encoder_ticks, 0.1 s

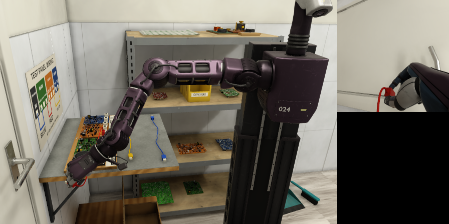R joints -20 95 -29 75 21 -31 71, 312 -713 910, -23 -55 -81, 88 -48 7, 6, tips 10 26 105, 13 52 105, 5 37 56, -8 35 49, -18 35 44. Torso joints 716. Base. Camera 964 -363 1434, -93 -7 -37, -8 100 2
1818,3130,1721,2901,2292,1696,2851,6,10,26,105,13,52,105,5,37,56,-8,35,49,-18,35,44,716,0,0,2048

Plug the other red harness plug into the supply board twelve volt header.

1824,3138,1712,2906,2297,1696,2855,0,12,32,104,14,47,103,5,37,56,-9,35,50,-18,35,44,695,0,0,2048
